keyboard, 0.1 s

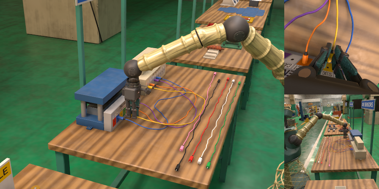R -28 807 1511, 0 100 -1, -37 0 -93, 13. Base. Camera 1715, 1 42 91, 100 -2 0

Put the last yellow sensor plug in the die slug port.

> a1 f1 x13
